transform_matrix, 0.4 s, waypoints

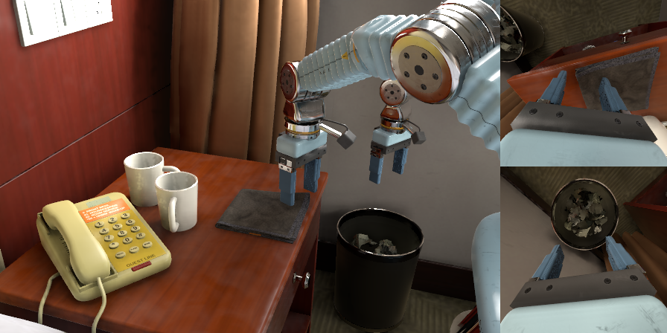R 381 -472 440, 0 -1 -100, 58 82 -1, 80. L 534 -126 541, 0 0 -100, 43 90 0, 62. Camera 364 702 1007, 28 -85 -44, -95 -32 1
right matrix: -0.817 0.577 -0.003 0.381 0.577 0.817 -0.005 -0.472 0.000 -0.006 -1.000 0.440; gripper: 0.080
left matrix: -0.905 0.425 -0.001 0.534 0.425 0.905 -0.001 -0.126 0.001 -0.002 -1.000 0.541; gripper: 0.062

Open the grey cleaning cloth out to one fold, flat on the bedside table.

left matrix: -0.905 0.425 -0.001 0.534 0.425 0.905 -0.001 -0.126 0.001 -0.001 -1.000 0.529
